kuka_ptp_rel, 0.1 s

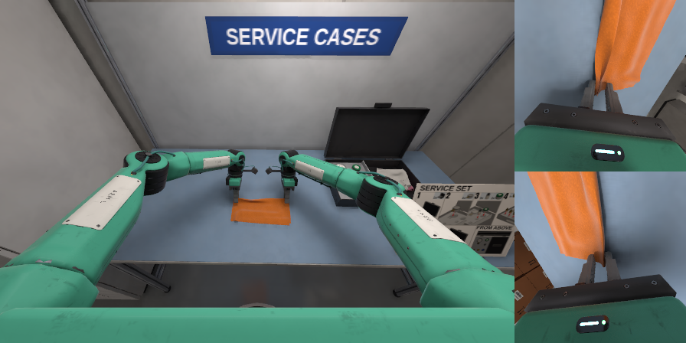R joints 64 17 -85 54 -93 94 -52, 624 -143 23, -44 0 -90, 90 -2 -44, 20. L joints 76 10 -113 50 -68 82 -54, 628 102 23, -43 1 -90, -90 1 43, 20. Torso joints 780. Base. Head 0 46. Camera 139 0 722, 69 0 -72, 0 -100 0

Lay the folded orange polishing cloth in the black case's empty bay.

R: PTP_REL {A1 0.03, A2 -0.03, A3 0.01, A4 -0.08, A5 0.01, A6 0.03, A7 -0.05}
L: PTP_REL {A1 0.08, A2 -0.06, A3 0.04, A4 -0.03, A5 0.04, A6 0.10, A7 0.04}
